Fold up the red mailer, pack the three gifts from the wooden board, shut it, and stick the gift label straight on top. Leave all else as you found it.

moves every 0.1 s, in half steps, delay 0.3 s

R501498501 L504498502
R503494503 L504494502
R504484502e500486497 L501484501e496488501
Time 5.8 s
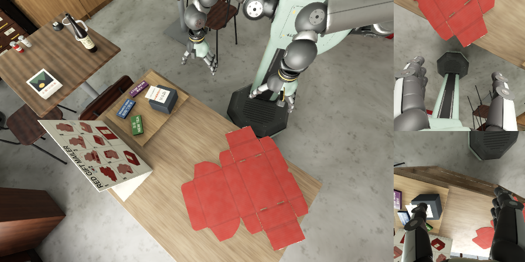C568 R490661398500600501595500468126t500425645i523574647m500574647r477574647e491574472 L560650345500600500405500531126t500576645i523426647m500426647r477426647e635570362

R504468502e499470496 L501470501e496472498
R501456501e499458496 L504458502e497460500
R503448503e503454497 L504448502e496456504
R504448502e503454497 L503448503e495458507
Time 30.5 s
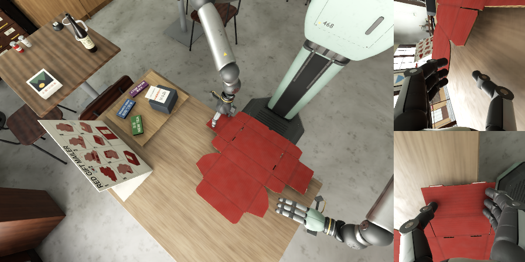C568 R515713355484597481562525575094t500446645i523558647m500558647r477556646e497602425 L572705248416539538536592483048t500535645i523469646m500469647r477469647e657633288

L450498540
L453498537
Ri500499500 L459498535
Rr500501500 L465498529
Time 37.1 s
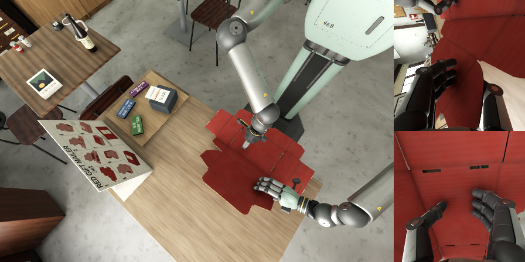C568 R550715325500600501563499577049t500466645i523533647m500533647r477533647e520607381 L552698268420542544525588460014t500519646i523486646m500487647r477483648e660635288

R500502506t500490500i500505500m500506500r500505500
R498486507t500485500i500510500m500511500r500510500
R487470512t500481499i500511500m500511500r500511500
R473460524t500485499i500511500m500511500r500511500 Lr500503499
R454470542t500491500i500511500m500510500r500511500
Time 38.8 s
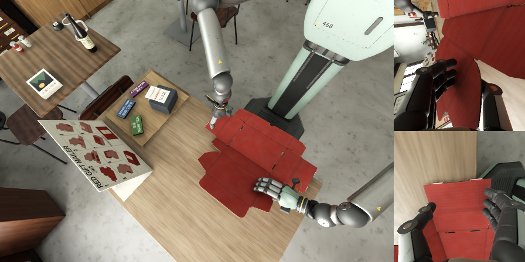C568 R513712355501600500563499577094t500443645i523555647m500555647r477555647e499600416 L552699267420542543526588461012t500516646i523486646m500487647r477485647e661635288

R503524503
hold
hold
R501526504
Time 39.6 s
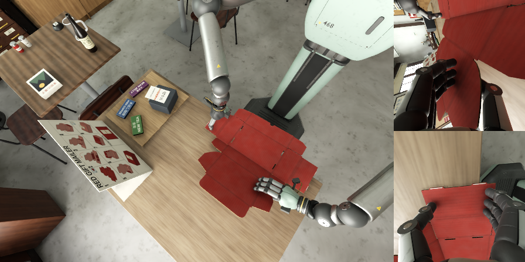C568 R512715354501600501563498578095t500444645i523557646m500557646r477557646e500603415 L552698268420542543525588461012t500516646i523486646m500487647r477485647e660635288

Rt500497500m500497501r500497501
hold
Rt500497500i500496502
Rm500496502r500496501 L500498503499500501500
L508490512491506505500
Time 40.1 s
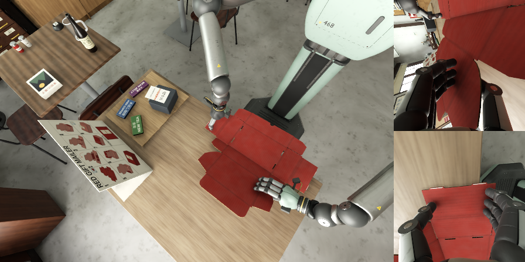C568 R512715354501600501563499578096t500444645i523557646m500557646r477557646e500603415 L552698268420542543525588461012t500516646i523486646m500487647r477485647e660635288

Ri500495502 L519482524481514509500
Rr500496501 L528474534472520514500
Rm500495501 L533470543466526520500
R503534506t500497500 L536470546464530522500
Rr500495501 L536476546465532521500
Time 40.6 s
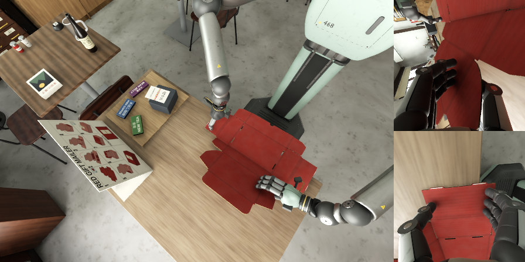C568 R512715354501600501563498578096t500443645i523557646m500557646r477557646e500603415 L554696270421542544520586453012t500517646i523486646m500487647r477485647e665635287

Ri500495501 L533482546466532522500
L533486546466532522500
Rt500497501i500495501 L535492544466530522500
L535498544466528525500
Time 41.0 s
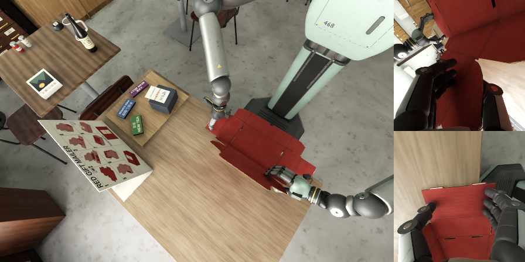C568 R513715354501600502562498578096t500443645i523556647m500556647r477556646e500603414 L561691277423542548498573432014t500518646i523486646m500487647r477485647e678632286

Ri500495502 L536506546465526527500
L536512546463524528500
L536520543463522528500
L532524538463522528500e532492506
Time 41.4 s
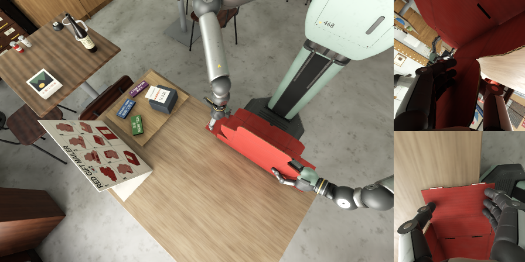C568 R513715355501600501562498578095t500443645i523556646m500556646r477556646e500603415 L571689288428542555465546418015t500519646i523486646m500487647r477485647e687629285

L529528535463522528500e522496504
Rm500496501 L527530532465522527500e522496507
L526534528468520524500
L519528521474516519500
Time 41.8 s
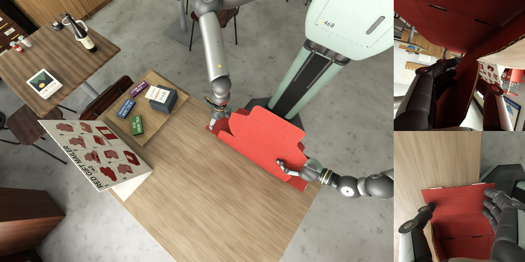C568 R513715355500600501562499578095t500443645i523556647m500556647r477556647e500603415 L579692298428542555444511418015t500520647i523486646m500487647r477485647e696627287

Ri500495501
Rt500498499 L499502499503500497500
L486486488521490484500
L477474478532482473500
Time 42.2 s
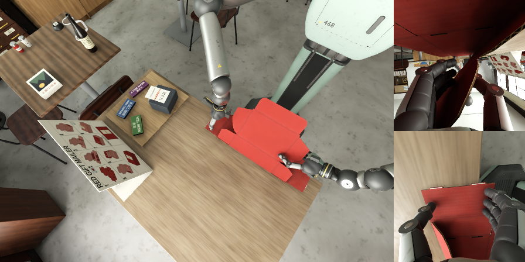C568 R513715355500600501562499579095t500443645i523556647m500556647r477556647e500603414 L584698303428542555434480428017t500521647i523486646m500487647r477486647e699627288

Rt500498500 L470470470537478469500
L466470466538478468500
L464474463537478469500
Ri500495502 L462478461537478469500
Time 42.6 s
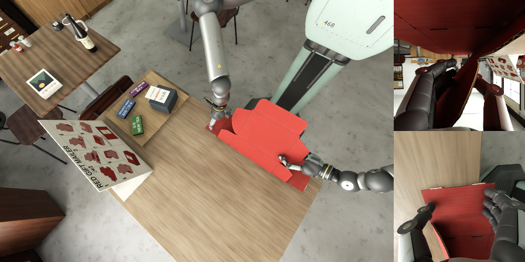C568 R513715355501600502562498579096t500442645i523556646m500556646r477556647e500603414 L582696301428542555437494422016t500521647i523486646m500487647r477485647e698627287

L462484461537478472500
L462490461535478473500
L462496461532476473500
L464500463529476476500
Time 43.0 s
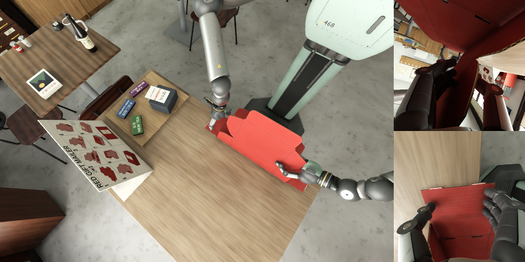C568 R513715355501600502562498578096t500442644i523556646m500556646r477555647e500603414 L575690293428542555454531417015t500519646i523486646m500487647r477485647e691627286

Rm500495502 L466504466528476480500
Rt500499501 L469508469526476481500
Ri500494501 L474510475519480485500
Ri500494501 L480508483513486488500
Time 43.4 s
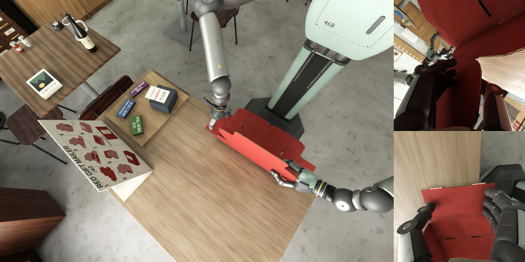C568 R513715355501600502562498578096t500442645i523556647m500556647r477556647e500603414 L567688284426542553477558422014t500519646i523486646m500487647r477484647e683629285

Rm500495501 L488504492507492493500
hold
hold
hold
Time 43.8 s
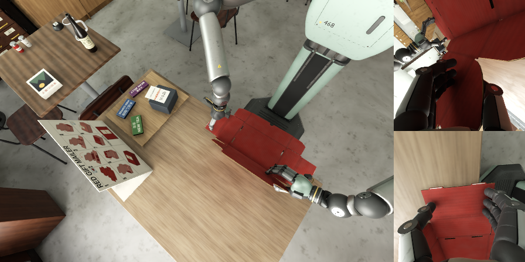C568 R513715355501600502562498578095t500443645i523556647m500556647r477556647e500603414 L562690278424542549495572431013t500518646i523486646m500487647r477484648e677632286

Rt500503500i500495500m500496500r500496500 L510502491t500498499r500501499
Rt500507500i500493500m500493500r500493500 L527500479t500501500r500501500
Rt500510500i500490500m500490500r500490500 L546494464i500499500m500499500r500499500
Rt500512501i500486501m500486501r500486501 L560492456t500501500
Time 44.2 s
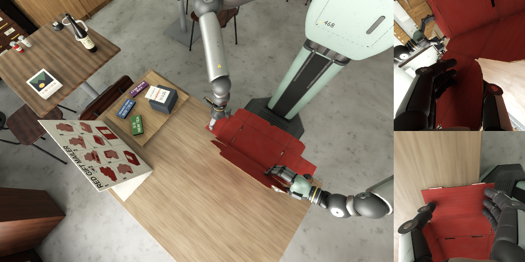C568 R513715355501600502562498578095t500442645i523556647m500555647r477555647e500603414 L562690278424542549496572431013t500518646i523486646m500487647r477484648e677632286

Rt500513501i500485501r500486501 L572492451501498499500t500501500i500498500m500498500r500499500
Ri500485501m500485501r500486501 L577492451504496496500t500501500i500498500m500498500r500499500
R500526506i500485501r500486501 L581494473513490491500t500504499i500495500m500494500r500496499
R500518506497502503500i500485501m500486501r500486501 L579498501522484483500t500507499i500492500m500491500r500493499
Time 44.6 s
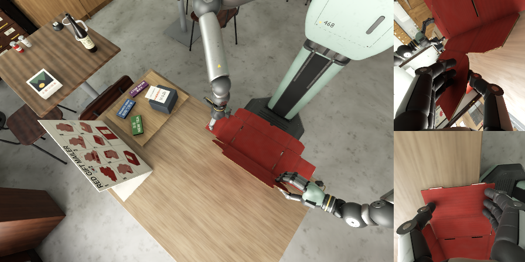C568 R513715355501600501562498578095t500443644i523555645m500555646r477555646e500603415 L573689270423542548496572431016t500520646i523485646m500486647r477482648e681629285

R498500504497498503500i500486501m500486501r500486501 L578502532531476475500t500509499i500489500m500489500r500491499
R498478504i500487501m500487501r500487501 L575502553537470472500i500491500m500491500r500492500e606496536
R504458502496504501500t500507500i500494500m500489500r500489500 L569506570535472476500r500495500e599490540
R513448496496514501500t500506500i500495500m500495500r500495500 L561508585531476483500r500498500e587484540
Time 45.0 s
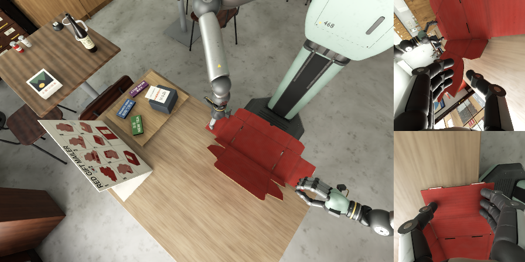C568 R513715355501600501563498578081t500448645i523546646m500547646r477547646e500603415 L591688265423544546510580441026t500524645i523479646m500480647r477478647e694626286

R522464488496530501500t500507500i500495500m500496500r500496500 L548510594524482491500
R531478477493546501500t500508500i500496500e504498486 L540514601523486495500
R537490472492556500500t500505500e505506482 L530518602518490499500
R538494471492560500500t500505500e507508478 L525520605513490502500
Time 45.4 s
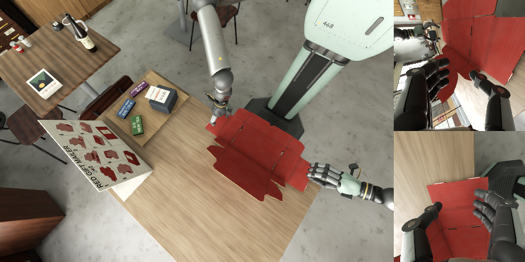C568 R514707354500600499568501573061t500457645i523536647m500535647r477535647e499599418 L605690281421546541534588467039t500529645i523472646m500473647r477472647e717624294

R538494474492560500500t500506499i500497500m500496500r500496500e508516476 L516522607508492503500
R540490472492560500500t500516496i500491498m500491498r500491498e510512472 L508522607506492503500
R540494472492562500500t500502500i500499500m500499500r500499500 L502526606504492504500
R541496468492562500500i500502500m500503500r500503500 L501526602503494506500
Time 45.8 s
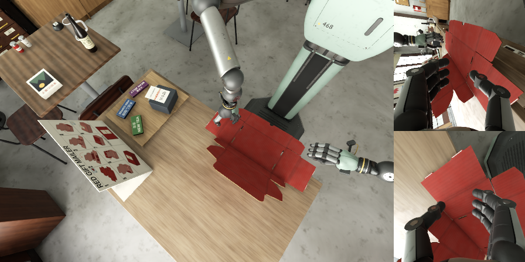C568 R522705347497600493592505538053t500463645i523533647m500533647r477533647e500600414 L612695304418542540537591481039t500529645i523472646m500472647r477472647e729619302

R543500458489560497500i500505501 L501522588501496504500
R546508450486558494500 L501516567500496503500
R551516437483556491500t500498500 L500508538
R554522429479550489500
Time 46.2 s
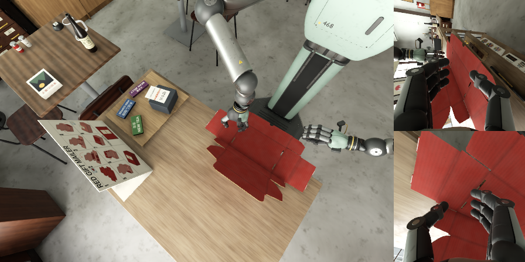C568 R531703340493599489599506492045t500468645i523531646m500531646r477531646e502603408 L612700326415538537535592485039t500529645i523472646m500472647r477472647e732621305

R549528434481542491500 L500500503
R535530452486532494500e526532469
R520530471490520495500e518524481
R508528490494508497500
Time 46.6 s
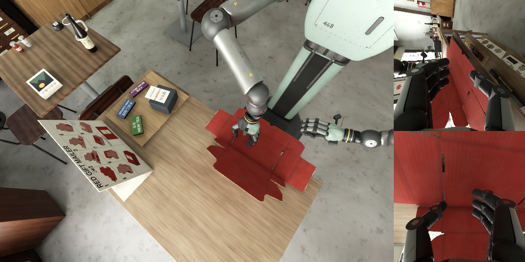C568 R542707325493598479588496453049t500466645i523533647m500533646r477533646e508610398 L612702332414537536534593485039t500529645i523472646m500472647r477472647e733623307

R501526501
R500520503
R500520503
R500522503
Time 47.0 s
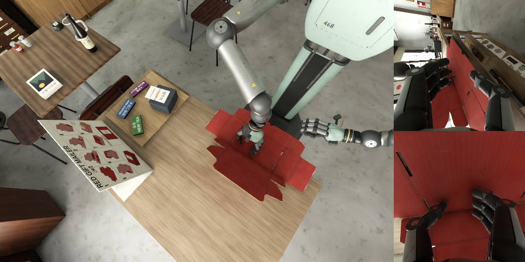C568 R546714319493597475581491442049t500466645i523533647m500533646r477533646e512616394 L612702332414537536534593485039t500529645i523472646m500472647r477472647e733623307

R500522503t500499501
hold
hold
Rt500499502
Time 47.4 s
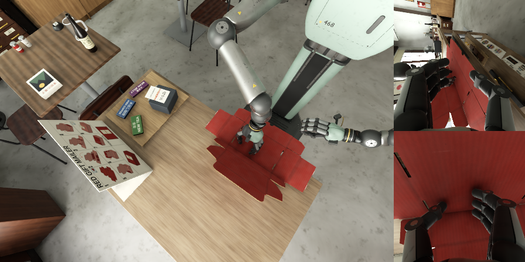C568 R546714319492597475581492442049t500466644i523532646m500533646r477533646e513617393 L613702333414537536534593485039t500529645i523472646m500472647r477472647e732623307

hold
hold
Ri500502501 L497500500
hold
L497500500
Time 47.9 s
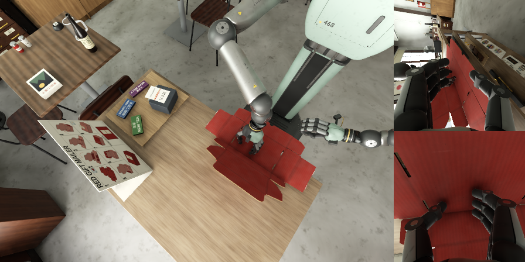C568 R546714319492597476581492442050t500466644i523532646m500533646r477533646e513617393 L613702333414537536534593485039t500529645i523472646m500472647r477472647e732624307

Ri500502502
Rt500498502
hold
R498524504
R498526504i500503501
R498528504i500504501
R498530504
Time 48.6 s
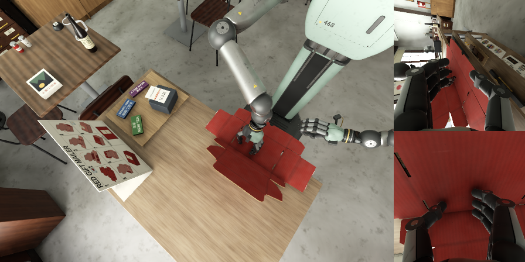C568 R546714319492597476581492442050t500465645i523532647m500533646r477533646e513617393 L612702332414537536534593485039t500529645i523472646m500472647r477472647e732624307

R498532504
Ri500504501
Ri500505501
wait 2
L488516505
L480532510
L472544514
Ri500505502 L468550513
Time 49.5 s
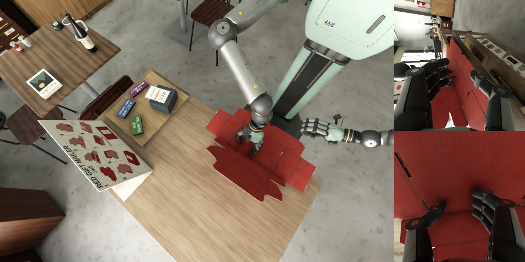C568 R546714319491597476581493442049t500466645i523532646m500533646r477533646e513617392 L612702333414537536534593485039t500529645i523472646m500472647r477472647e732624307

L463544504
L464530493
L464510481
Rt500497502i500506502 L467492476
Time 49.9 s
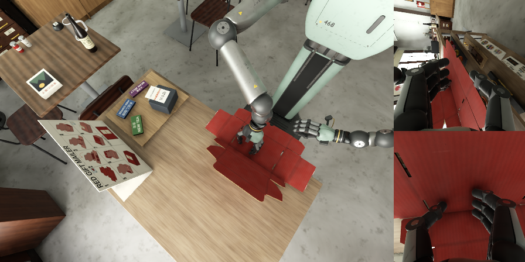C568 R546714319491597476581493442049t500466645i523532646m500533646r477533646e513617392 L607711335414537536534593485039t500529645i523472646m500472647r477472647e728634308

L476474479
L482460484
L484450482
L480444478500502500500
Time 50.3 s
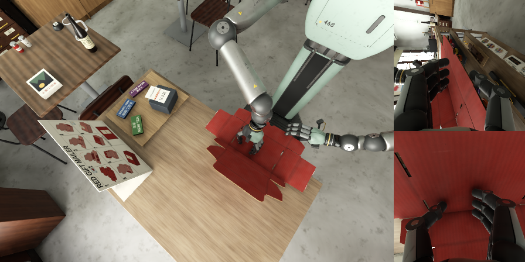C568 R546714319492597476581492442049t500466645i523532646m500533646r477533646e513617392 L600714332414537536534593485039t500530645i523472646m500472647r477472647e723640308

L473446470
L466454463t500495499
L461466454497500500500t500494499
L459478451496500496500t500493499
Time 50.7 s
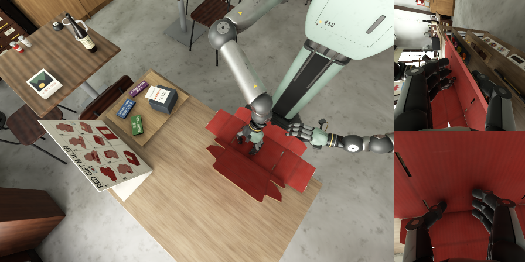C568 R546714319492597476581492441049t500466645i523533647m500533646r477533646e513617392 L597705328415538536535593486043t500533646i523472646m500472647r477472647e723636305

Rt500496501i500506501 L456490451495500491500t500493499
L460500456493500490500t500493499
L465510461493500490500t500493499
Rt500496502 L473518470495500491500
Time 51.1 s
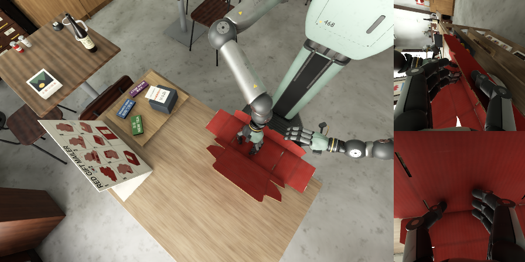C568 R546714319491597475581492441049t500466645i523533647m500533646r477533646e513617392 L590698320416540536537592485042t500533645i523472646m500472647r477472647e720635302

L482520484
L489516491497498497500t500501500
Rt500495502 L495510494
Lt500505501
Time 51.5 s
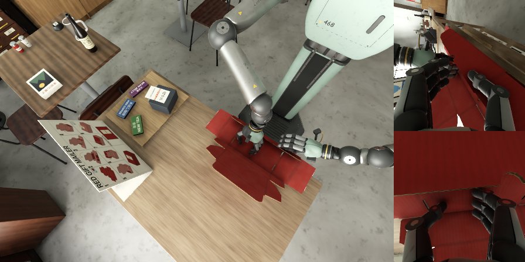C568 R546714318492597475580492441049t500466645i523533646m500533646r477533646e513617392 L584700313419547535543588482035t500526644i523472646m500472647r477472647e712638299

Lt500506501
Lt500508502
L497504497t500509502
Rt500494502 L503498503500500503500t500514502i500497500m500496500r500496500
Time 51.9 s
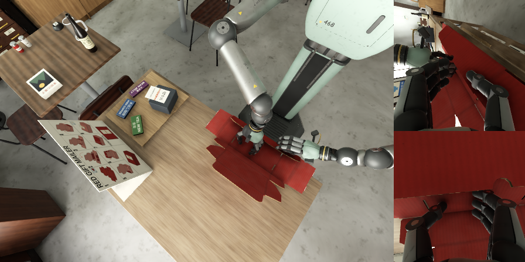C568 R546714318491597475581492441049t500466645i523533646m500533646r477533646e513617392 L583701312420548534545588482033t500523643i523472646m500472647r477472647e711639299

L509490510501500504500t500519502i500493500m500493500r500493500
L519486521504500507500t500520501i500493500m500493500r500493500e525484504
L526486528505500512500t500517500
L531490534505500512500t500513500
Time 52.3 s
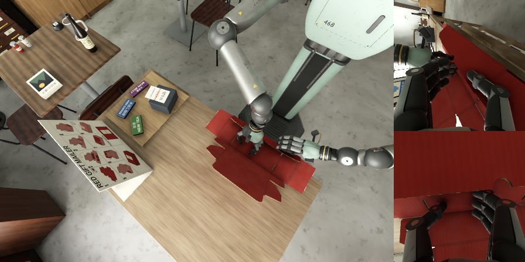C568 R546714318491597475581492441049t500466645i523533646m500533646r477533646e513617392 L583701312419547534544588482036t500526644i523471647m500472647r477471647e712639299

Ri500505502 L532496536504500510500
L531502531505500506500t500504500
Rt500494502 L533506524507498502500t500498500
Rt500494502 L539504508514498495500t500492500
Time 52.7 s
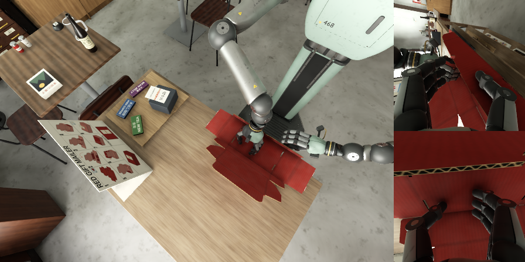C568 R546714318491597476581492441049t500466645i523533646m500533646r477533646e513617392 L589698318416541536538591484060t500543645i523465646m500465647r477465647e718635301

L546500488522498491500t500491500
L549498474526496487500
Rt500494502 L553498469533494483500t500495500
L550498466539492478500
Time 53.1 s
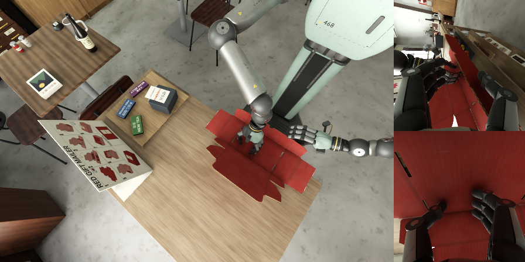C568 R546714318492597475581492441050t500466645i523533647m500533646r477533646e513617392 L597698323415538537537592491062t500545645i523465646m500465647r477465647e724632303

Ri500506501 L546500464542490475500
Rt500494502 L544500460547488474500t500499500
Ri500507501 L543502461548488473500
L542504460550488471500
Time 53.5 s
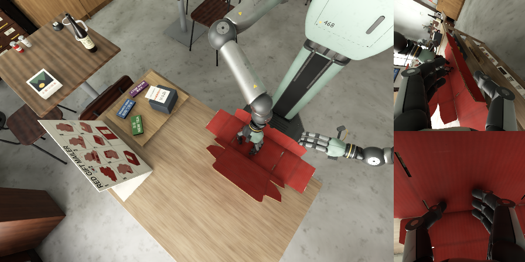C568 R546714318492597475581492441050t500465645i523532647m500533646r477533646e513617392 L609698316418538543548586515055t500538645i523465646m500465647r477465647e729624303

L536504462550486471500
L523508466548486470500
L507512466547486471500
L490516466547486471500
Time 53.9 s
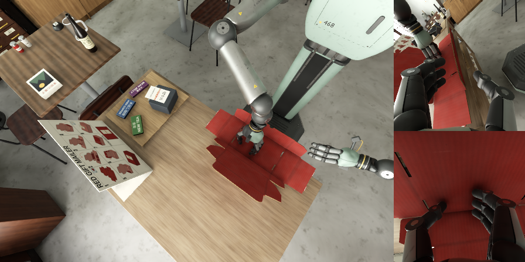C568 R546714318491597476581492441050t500465645i523533646m500533646r477533646e513617392 L619698307422538549561563548054t500537645i523465646m500465647r477465647e730621303

L482518468545486472500
Rt500494502 L481516474538488476500
L487512482526492481500
L490506492515496489500
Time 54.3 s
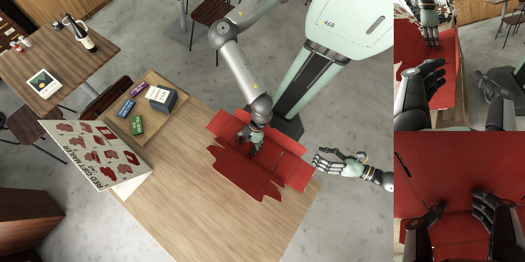C568 R546714318491597476581492441050t500465645i523533646m500533646r477533646e513617392 L622700300424536554564526573054t500537645i523465646m500465647r477465647e726625301

hold
hold
Rt500495502i500507502 L500500500
hold
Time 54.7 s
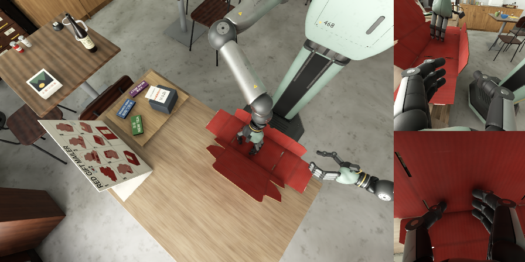C568 R546714318491597476581492441050t500465645i523533646m500533646r477533646e513617392 L619703295425534557560500580054t500537645i523465646m500465647r477465647e720631300

hold
hold
Ri500506502 L497502500
hold
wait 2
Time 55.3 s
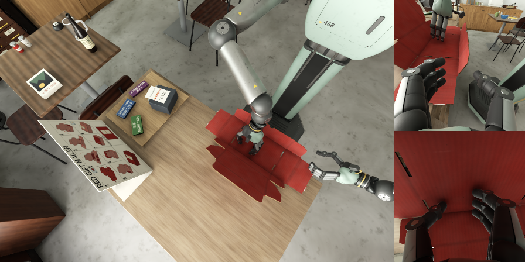C568 R546714318492597476581492441049t500466645i523533647m500533646r477533646e513617392 L619703295425534557560500580054t500537645i523465646m500465647r477465647e720631299

L513510520503500503500
L529522541505500506500e521496514
L538530560505500506500
L535532571505500506500
L513528571504500504500
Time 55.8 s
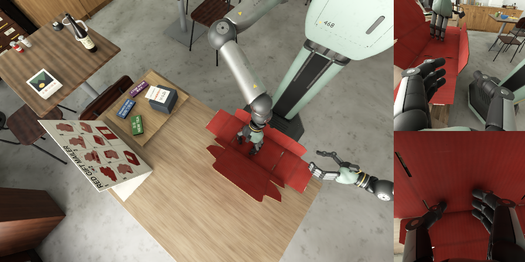C568 R546714318492597476581492442049t500466645i523533647m500533646r477533646e513617393 L620704297425533557560500580054t500537645i523465646m500465647r477465647e720631300

L490518563
Ri500507501 L463504542
L445494520
L439484496
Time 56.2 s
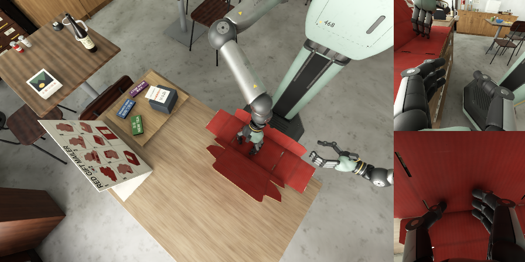C568 R546714318492597475581492442050t500465645i523533647m500533646r477533646e513617393 L627710311424528558561500580054t500537645i523465646m500465647r477465647e726631305

L442482480
L439482477
L438486486
L436492498
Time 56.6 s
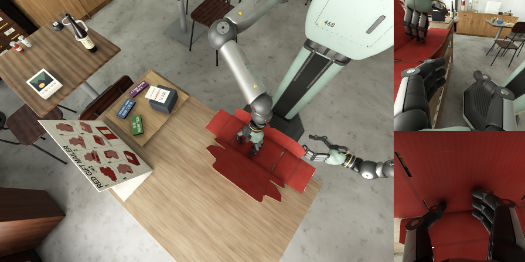C568 R546714318492597475581492441049t500466645i523533647m500533646r477533646e513617392 L617710316423527558561500580054t500537645i523465646m500465647r477465647e723635305

Rt500495501 L439500510i500498501
L448504517
L461506519i500497501
L480504513
